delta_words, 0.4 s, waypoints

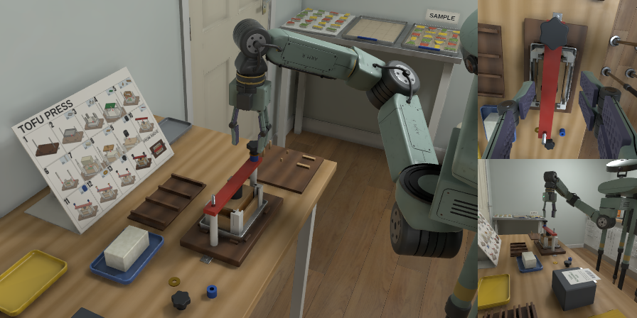R 31 575 984, 0 100 -1, 94 0 -34, 54. Base. Camera 802, 1 54 84, 100 -1 0

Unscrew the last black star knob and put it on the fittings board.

R right 15 down 11 away 57 tipaway 1 cw 6 B500500500
